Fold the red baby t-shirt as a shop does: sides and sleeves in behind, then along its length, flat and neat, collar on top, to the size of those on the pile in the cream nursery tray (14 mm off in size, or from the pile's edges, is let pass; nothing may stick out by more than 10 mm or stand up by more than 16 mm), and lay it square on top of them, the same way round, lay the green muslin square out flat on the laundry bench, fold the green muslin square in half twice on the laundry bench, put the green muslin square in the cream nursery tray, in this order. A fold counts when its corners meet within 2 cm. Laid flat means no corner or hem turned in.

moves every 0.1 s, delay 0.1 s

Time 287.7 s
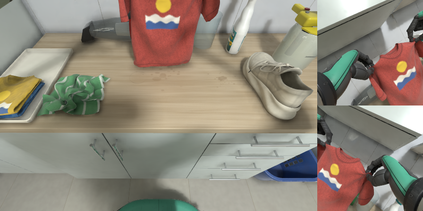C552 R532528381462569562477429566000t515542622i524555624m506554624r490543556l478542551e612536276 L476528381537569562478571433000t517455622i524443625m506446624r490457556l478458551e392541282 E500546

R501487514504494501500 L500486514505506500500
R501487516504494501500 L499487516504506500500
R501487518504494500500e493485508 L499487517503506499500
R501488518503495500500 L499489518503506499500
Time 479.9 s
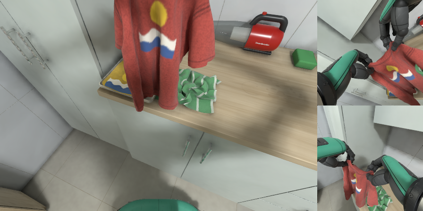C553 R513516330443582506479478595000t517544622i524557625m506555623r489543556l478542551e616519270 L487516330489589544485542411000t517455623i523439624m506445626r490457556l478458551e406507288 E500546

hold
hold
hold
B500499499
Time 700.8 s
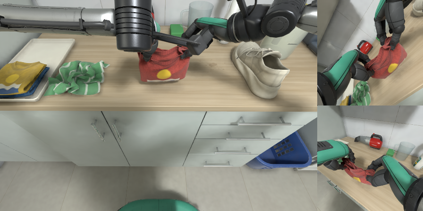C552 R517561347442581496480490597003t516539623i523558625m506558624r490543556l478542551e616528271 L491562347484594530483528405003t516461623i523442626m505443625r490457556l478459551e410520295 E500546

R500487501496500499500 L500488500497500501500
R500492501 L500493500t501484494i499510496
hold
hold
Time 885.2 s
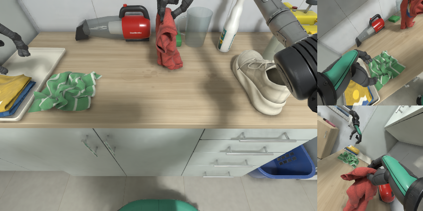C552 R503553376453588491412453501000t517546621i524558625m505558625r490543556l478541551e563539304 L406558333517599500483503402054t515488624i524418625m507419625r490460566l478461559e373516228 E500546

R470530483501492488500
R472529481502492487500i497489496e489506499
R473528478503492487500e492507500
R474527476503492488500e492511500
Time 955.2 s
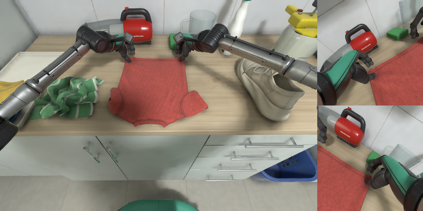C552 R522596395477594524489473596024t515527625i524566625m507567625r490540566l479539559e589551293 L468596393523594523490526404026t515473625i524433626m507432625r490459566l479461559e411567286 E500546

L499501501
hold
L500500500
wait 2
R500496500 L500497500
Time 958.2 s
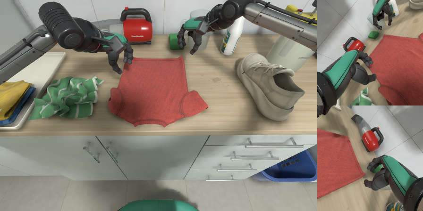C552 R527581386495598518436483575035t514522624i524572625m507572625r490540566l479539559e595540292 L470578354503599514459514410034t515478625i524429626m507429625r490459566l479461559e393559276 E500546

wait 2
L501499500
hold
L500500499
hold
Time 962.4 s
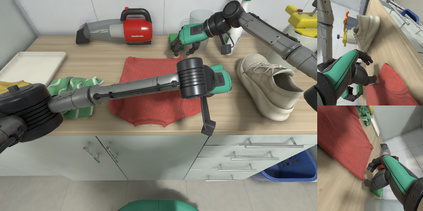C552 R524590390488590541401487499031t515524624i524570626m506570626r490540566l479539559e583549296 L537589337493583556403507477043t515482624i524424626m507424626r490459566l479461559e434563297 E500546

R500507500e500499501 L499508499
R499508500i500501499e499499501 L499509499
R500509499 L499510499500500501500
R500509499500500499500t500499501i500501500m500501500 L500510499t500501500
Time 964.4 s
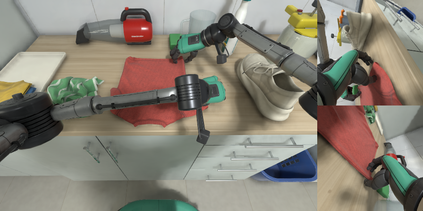C552 R523598390489591541401488499030t514524625i524569626m506569626r490540566l479539559e582552296 L536599336491583556403505477040t515480624i524426625m507426625r490459566l479461559e433567295 E500546

R497500500500500502500t502520495i499491498m499492497 L497499499t500500501i500501500m500501500r500500501l500500501
R498500500500500503500t501513496i499493498m500494498r500500497l501500497 L497499499500500499500t500497500i500505500m500505500
R498499500t501504499i500497500r500500497 L497500499i500503500
R498499500500500502500t500500501i500498500m500499500r500500497l501501498 L496500499500500499500t500495500i500504500
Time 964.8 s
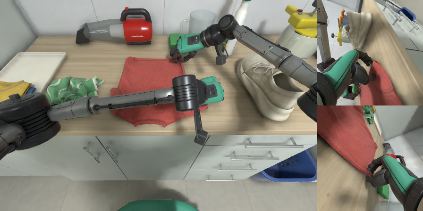C552 R522598390486590541401485500004t516542621i523561624m506561623r490540563l479539557e582553296 L535599336492583556403506477032t515476625i524429625m506429625r490460566l479461560e432567294 E500546

R498500500500500503500m500499500r500500497l500500498 L496499500500500499500t500496500i500504500m500505500
R498500500t500502499i500497499m500497500r500500497l500500498 L497499500500500498500t500496500m500505500
R498499500t500504499i500497500m500497500l500500498 L497500499t500496500i500504500m500505500
R497499500t500504499i500497500m500497500r500501497l500501498 L497500499501500499500t500496500i500504500m500505500
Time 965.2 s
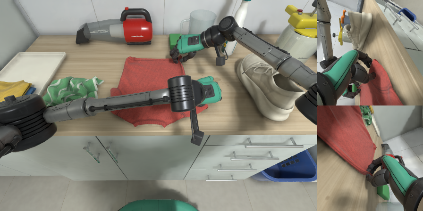C552 R521599390483590541402482500002t516542622i523559624m506560623r490540560l479539555e582554296 L533599336493583556403508477021t515471624i524435625m506435625r490460566l478461560e430567293 E500546

R497499499500500499500t500504499m500497500l500501498 L497500499501500498500t500496500i500504500m500505500
R498499499t500505498i499496499m500497499l500501498 L497500499500500497500t500496500i500504500m500505500
R498499500500500498500t500506498m500496499r499501499 L496499499500500497500t500496500i500505500m500505500
R498499500500500498500t500507498i499495499l500501499 L496499499501500497500t500496500i500505500
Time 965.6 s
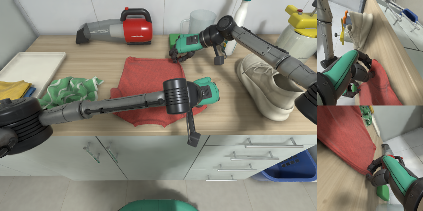C552 R520598390484590541402482500000t516543622i523557624m506557623r490541557l479541552e581553296 L532599335496583556403511477011t515467624i524439625m506441625r490460566l478461560e427568292 E500546

R498499500r500501499 L498500499t500497499i500501499
Rt501509497i500495498m499496498r500502499 Lt501488496i499505498m499506497r500500498l501500498
Ri499494498m499495498 Lt501481493i498508497m499509496r500500497l501500497
Rt501510496 Lt502481492i498509497m499510495
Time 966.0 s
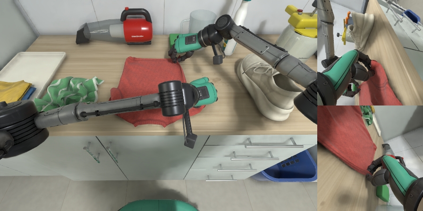C552 R520598390485590541401484500000t516542622i523557625m506557624r490542556l478542551e581553296 L531599335498582557404514477002t516462624i524443624m506445625r490460566l479461560e425569291 E500546

Rm500494498 Lt502482493r500500497l501500497
Rt500510496i499493498 Lr500500497
Rt501511496 Ll501500498
Rt501512495m500495498 Lt501483493i499508497r500500497l500500498
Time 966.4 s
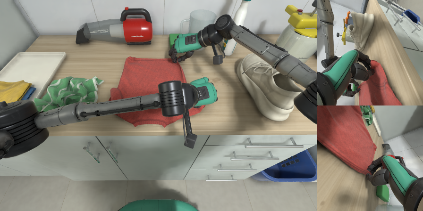C552 R520598390485590541401484500000t516543622i523557625m506555623r490543556l478542551e581553296 L531599335498582557404513477000t516459623i523445624m506448624r490460562l479461556e425569291 E500546

Ri499492497 Ll500500498
Rt500513495m500494498 Lr500500497l500500498
Li498509497l500499498
Rt500514494i499491497 Lr499499498
Rt501515494m499493497 Lt501483493l500499499
Ll500499499
Ri498490497 Lr500499499
R500500499t500516493 Lm500507497l500499499
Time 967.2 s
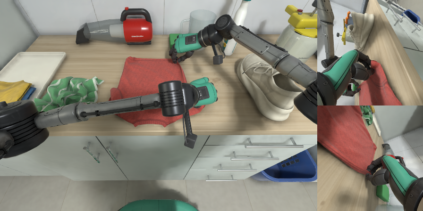C552 R520598390485590541401484500000t517543622i524557625m505553623r490543556l478542551e581553296 L531599335498582557404513477000t516459623i524445625m506449624r490459557l479459552e425569291 E500546

Ri497490496 Lr500499499
Ri497490496m500494497 Lr500498499
hold
Lm499507496
hold
R499499500500499499500 L500498500
R499498500500499498500 L500496500500501500500t501482493
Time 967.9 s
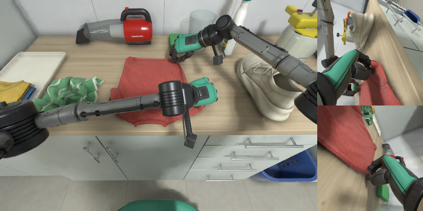C552 R520598390485590541401484500000t517543623i523557625m505553623r490543556l478542551e581553296 L531599335498582557404513477000t516459623i524445625m505449624r490457556l478458551e425569291 E500546

R499497500500499498500 L499493500
R499497500500499497500 L498492500499501500500
R499496500501499497500 L497492499499502500500i498510496
R499496500501499497500 L496491499499502500500
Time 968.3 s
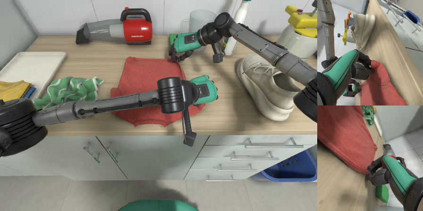C552 R519597390488591540401488498000t517543623i523557625m505553623r490543556l478542551e580552297 L531597335499582557403513478000t517458623i524444625m505449624r490457556l478458551e425568292 E500546

R498496500500498496500 L496491499498502500500
R498496501500498496500 L495491499
R497496501500498496500 L493491500499502500500
R497496500500499496500 L492491500498503500500
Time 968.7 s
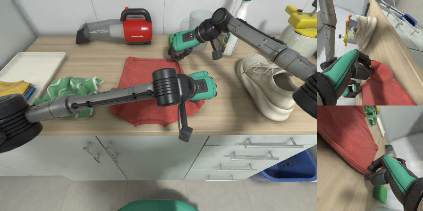C552 R519596390492591541400493495000t517543623i523557625m505553623r490543556l478542551e579550298 L529593335500584555403513481000t517458623i524444625m505449623r490457556l478458551e422566292 E500546

R497495500501499495500 L491491499498503499500
R496495500501499495500 L488490499498504498500
R494496499501500495500 L484490499497505497500
R494496500502500494500 L481491500496505497500
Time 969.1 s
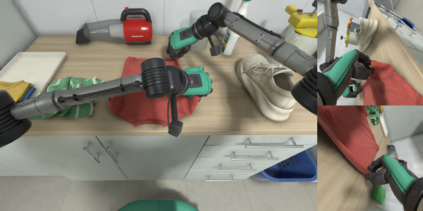C552 R518594390497591541400500494000t517543623i523557625m505553623r490543556l478542551e577547299 L525589334504585553402514485000t517458623i524444625m505450623r490457556l478458551e417563292 E500546

R494496500502500494500 L480492499496506497500
R494498500502500495500 L480495499497506497500e476488491
R494499500502500495500 L481498500497505497500
R493499500502500494500 L482500500497505496500
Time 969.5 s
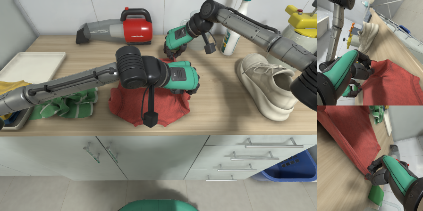C552 R515593390505590544401508494000t517543623i523557625m505553623r490543556l478542551e575545300 L517586334513587548402518493000t517458623i524444625m505450623r490457556l478458551e407558288 E500546

R493500500502501493500 L482502499497505496500
R494500500502501493500 L483504499497505496500
R494500500502500494500e494492503 L484505500497505496500
R494501499502500494500 L485506500497505496500
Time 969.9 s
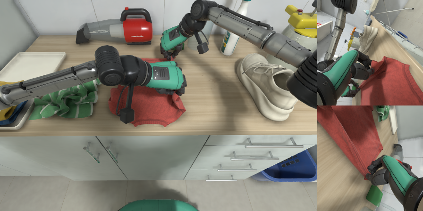C552 R513593391514588546402518495000t517543623i523557625m505553623r490543556l478542551e573543301 L509587333522588543403524499000t517458623i524444625m505450623r490457556l478458551e398556283 E500546

R494502500501501495500 L486506499497505496500
R495501500501500495500 L487506499497504497500
R495501500501500495500 L488506499497503497500
R495502500501500496500 L490506499498503497500
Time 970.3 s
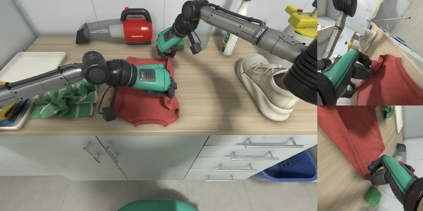C552 R511594391521585548404526496000t517543623i523557625m505553623r490543556l478542551e570541302 L503589333529588538405530505000t517458623i524444625m505450623r490457556l478458551e393555278 E500546

R496502500501501496500 L491506499498503497500
R496502501501501496500 L491506500498503497500
R496502501501500497500 L492506500498502498500
R497502500500500497500 L494506500499502498500
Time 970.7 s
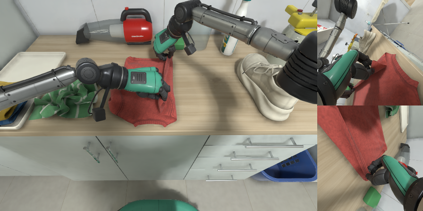C552 R509595391527583549405532497000t517543623i523557625m505553623r490543556l478542551e566540303 L499592333535588533406534508000t517458623i524444625m505450623r490457556l478458551e391557274 E500546

R498502500500500497500 L495506499499502498500
R498502500501500497500 L495506499499502498500
R498501500 L496504499
R499500500500500499500 L498501499499501500500
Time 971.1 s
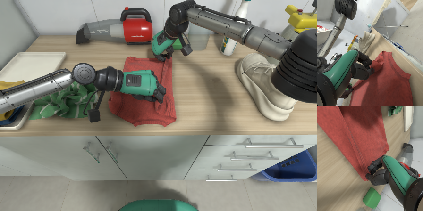C552 R508596391531581549407537497000t517543623i523557625m505553623r490543556l478542551e564540303 L497595333539587531408538510000t517458623i524444625m505450623r490457556l478458551e390559272 E500546

hold
R500500500
hold
L500500500
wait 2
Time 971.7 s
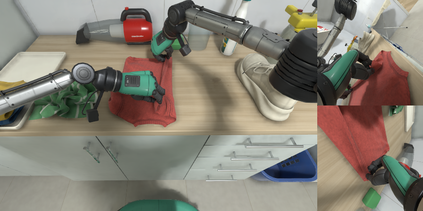C552 R508596391531581549407537497000t517543623i523557625m505553623r490543556l478542551e563540304 L496595332539587530408538511000t517458623i524444625m505450623r490457556l478458551e390559272 E500546

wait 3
R500500501 L499500498
L499500497
R499500501 L498500497
R500501501 L498501497
R500501501 L498501497
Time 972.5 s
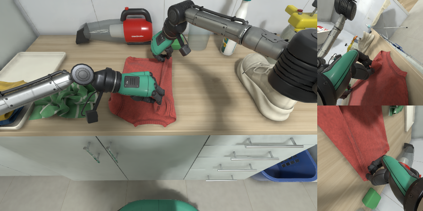C552 R507596391531581549407537497000t517543623i523557625m505553623r490543556l478542551e562540304 L496595332539587530408538511000t517458623i524444625m505450623r490457556l478458551e389559271 E500546

L499500497
R500500501
L499500498
L499500499
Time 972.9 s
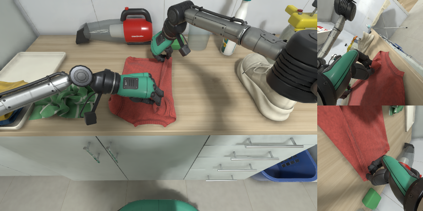C552 R507596392531581549407537497000t517543623i523557625m505553623r490543556l478542551e562540304 L495596331539587530408538511000t517458623i524444625m505450623r490457556l478458551e389559271 E500546

hold
hold
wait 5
R500499500500501505500 L499500499500502503500m500507497
R499499500500501510500t500512495i499492497m500496498r500499502l500500501 L498500499501503505500t500487495i498508497m500504498r500501502l500500501
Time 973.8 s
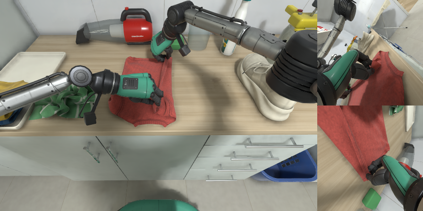C552 R507596392531581549407537497000t517543623i523557625m505553623r490543556l478542551e562540304 L495596331539587530408538511000t517458623i524444625m505450623r490457556l478458551e389559270 E500546

R499500500500501511500t499502499i500496498m501501500r500497504l501498503 L498500499501503507500t499497498i499503499m501499500r500503504l501502505
R498500499500501511500t498493502i500501500m501505502r500498508l501498507 L498500498501503509500t498505500i500498500m501493501r500502508
R498500499500501511500t498492502i500502500m501506502r500499505l500499504 L497499498502501510500t498506501i500497500m501492502r500501505l501502507e502488509
R497500500500500511500t497490502i500503501m500507502r500500503l500499502 L497499499502500511500t499507501m501492501r500500503
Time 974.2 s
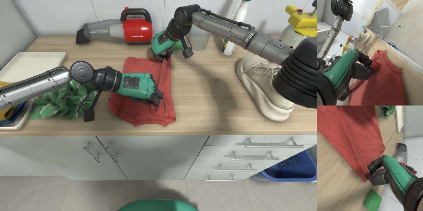C552 R506596391520585549403523499000t517542623i524557625m506555624r490540560l479540554e567543303 L494596330531590529405528516000t516460623i524444625m506447624r490460560l479460555e389557273 E500546

R497501499500500511500i500503500m500504500r500500502l500500502 L497499500502499512500i500497501m500495501r500500502
R497500499500500512500t500497500i500502500m500502500 L497499499502498513500t500504500i500497500r500500502
R497500500500500513500t500498500i500503500m500502500r500500502 L496499499502498515500t500503500i500496500m500497500r500500502
R495500500500500514500r500500502l501500501 L495499500503499516500m500498500r500500502
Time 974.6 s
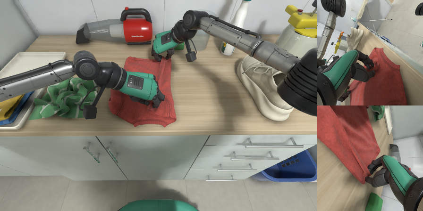C552 R504597391505587548400506499012t514533625i524560625m506561625r490540564l478539558e571547301 L492596330514594532402510515012t515467624i524440626m506439625r490460564l479461559e391552277 E500546

R496499500500500513500t500496500i500505500m500504500 L494499500503499516500t500505500i500495500m500495500
R496498500500500512500l500500501 L494497501502499514500
R497496499500500508500e504503498 L496494500501500509500
R499493499 L499492500
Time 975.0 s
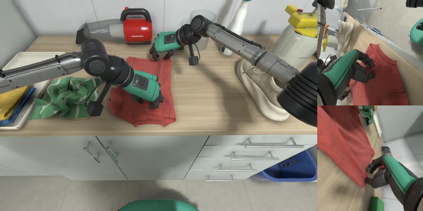C552 R502596391488587548401487499019t515530625i524564625m506564625r490540566l479539559e573553299 L488596330492593536402487513021t515471624i524435625m506435625r490460566l479461559e394549282 E500546

R499489500 L500490500
R500489500 L500489499
R500488500 L500488499
R501488500 L500488500
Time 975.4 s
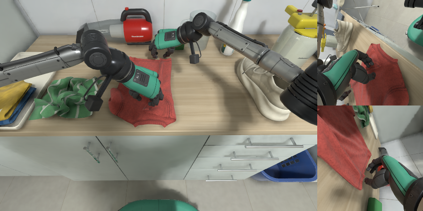C552 R501592391486586548401484499021t515529625i524565625m506565625r490540566l478539560e574551299 L488592330490593536402484513023t515472624i524434625m506434625r490460566l479461559e395547283 E500546

R500488499500500499500 L499488501
R501489499i500499500 L498489501500499499500
R505489496500501498500 L492490504501499497500
R510489492500502496500 L485491509502499495500
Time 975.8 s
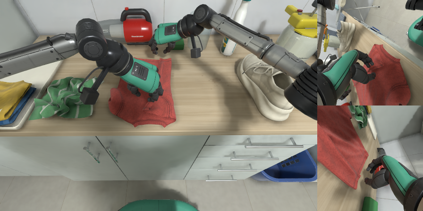C552 R502588391487586548401485499021t515529625i524565625m506565625r490540566l478539560e575549299 L488587331490593536402485513023t515472624i524434625m506434625r490460566l479461559e394545283 E500546

R516489487500502496500 L476491514502498495500
R522490483500501496500t500501500 L468491519502498495500t500501500i500499500m500499500
R527490479499501496500 L463491524502498494500
R529490476499501496500t500502500m500499500e533489485 L459492528502498494500i500499500e485494482
